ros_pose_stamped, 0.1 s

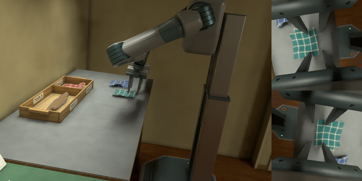R 389 -124 45, 11 12 -99, 99 0 11, 47. L 390 -22 44, 10 -12 -99, -99 0 -10, 47. Base. Camera 225 1503 604, 9 -94 -34, -99 -13 10
right_pose: {position: {x: 0.3893, y: -0.1243, z: 0.0454}, orientation: {x: -0.703, y: -0.707, z: -0.080, w: 0.003}}
right_gripper: {position: 0.0474}
left_pose: {position: {x: 0.3898, y: -0.0218, z: 0.0444}, orientation: {x: 0.703, y: -0.707, z: 0.079, w: 0.006}}
left_gripper: {position: 0.0470}
base: {forward: 0.0000, left: 0.0000, turn_left: 0.000}

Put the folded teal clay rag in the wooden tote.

right_pose: {position: {x: 0.3893, y: -0.1248, z: 0.0227}, orientation: {x: -0.703, y: -0.707, z: -0.083, w: 0.003}}
left_pose: {position: {x: 0.3892, y: -0.0222, z: 0.0218}, orientation: {x: 0.702, y: -0.707, z: 0.083, w: 0.006}}
base: {forward: 0.0000, left: 0.0001, turn_left: 0.000}
